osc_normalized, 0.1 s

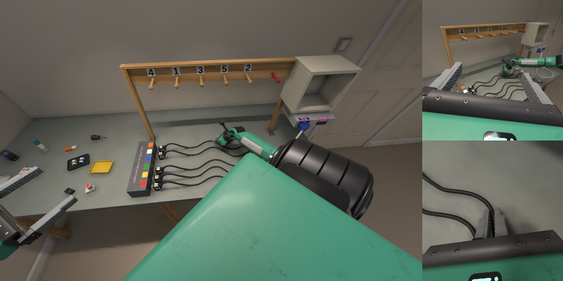R 553 -580 18, 66 9 -75, 15 -99 1, 8. L 471 70 470, 24 -97 -7, -96 -23 -16, 110. Camera 107 -59 802, 45 -48 -75, -73 -68 0

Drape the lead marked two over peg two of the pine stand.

[0.000, 0.000, 0.000, 0.000, 0.000, 0.000, 1.00, 0.000, 0.000, 0.000, 0.000, 0.000, 0.000, -1.00]
